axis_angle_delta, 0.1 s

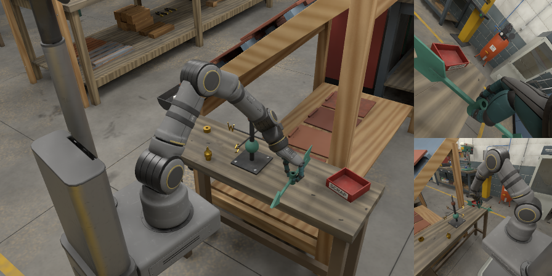R 489 -111 847, 0 0 -100, 15 -99 0, 14, tips 13 24 104, 18 50 106, 3 50 105. Base. Camera -363 -721 1758, 51 63 -58, 74 -67 -6

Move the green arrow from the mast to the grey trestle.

position: 0.0 0.0 -3.7; rotation: 0.24 -0.87 0.44 0.2; gripper: 0.1; thumb: 0.2 1.5 -0.4; index: 0.0 -1.1 -0.4; middle: 0.0 -0.5 -0.2
